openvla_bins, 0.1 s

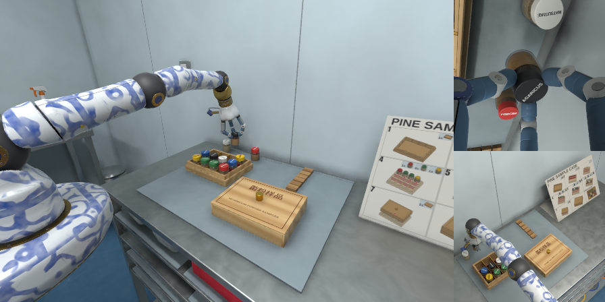R 35 -81 979, 26 77 58, 74 -54 40, 31, tips 0 -23 146, 21 11 146, -21 12 146. Base. Camera 1282, -5 -92 -39

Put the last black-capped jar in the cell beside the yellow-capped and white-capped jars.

127 127 122 127 139 137 29 128 128 128 128 128 128 128 128 128 128 128 128
